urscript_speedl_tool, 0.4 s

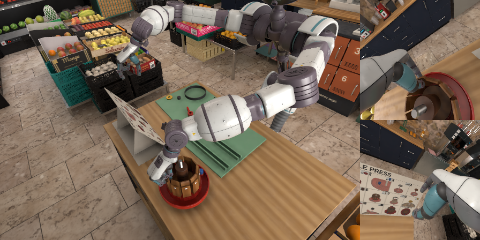R -333 604 1038, 0 100 0, -97 0 -24, 43, tips 21 14 154, 21 101 155, 8 54 93. L -138 793 493, 16 98 10, 80 -19 57, 0, tips 21 -43 153, 24 -72 154, 9 -55 78. Base. Camera 1806, -7 68 73, 99 10 0

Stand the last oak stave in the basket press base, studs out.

speedl(in_tool([0.000, 0.000, 0.000, 0.00, 0.00, 0.00]), a=5) # right
rq_move(163) # right
set_thumb([0.000, 0.000, 0.000]) # right
set_index([0.000, 0.000, 0.000]) # right
set_middle([0.000, 0.000, 0.000]) # right
speedl(in_tool([-0.001, 0.007, 0.022, -0.10, 0.00, 0.00]), a=5) # left
rq_move(255) # left
set_thumb([0.000, 0.000, 0.000]) # left
set_index([0.000, 0.000, 0.000]) # left
set_middle([0.000, 0.000, 0.000]) # left
set_base([0.000, 0.000, 0.000])
